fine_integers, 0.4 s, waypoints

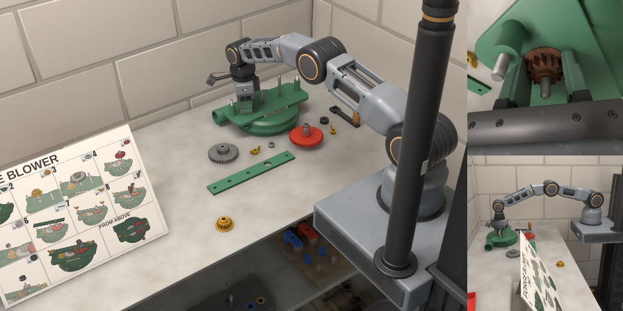R 684 71 87, 0 -1 -100, 90 -44 0, 38. Base. Camera -552 787 1015, 69 -37 -62, -52 -85 -7
68385,7077,8655,26627,16530,-86,3821,0,0,0

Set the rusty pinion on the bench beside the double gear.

68393,6989,9582,26761,16453,-1,122,0,1,2
